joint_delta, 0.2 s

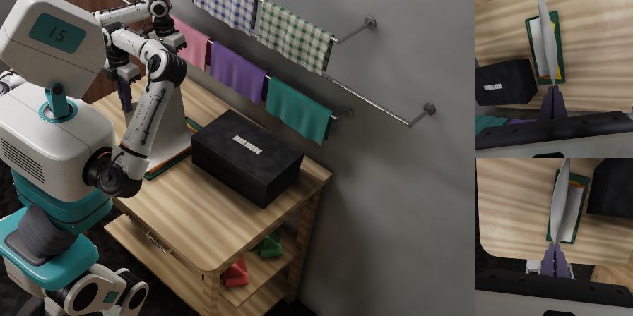R joints 137 -2 -110 89 138 -83 81, 351 37 208, -1 -13 -99, -8 -99 13, 3. L joints 102 10 -78 56 101 -97 -136, 565 20 215, 2 -24 -97, 10 97 -24, 2. Torso joints 281. Base. Camera -694 -1092 1480, 60 40 -70, 60 -79 7

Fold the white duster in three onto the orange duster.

R494485500491497504507503 L493511501508500499497498 B500500500
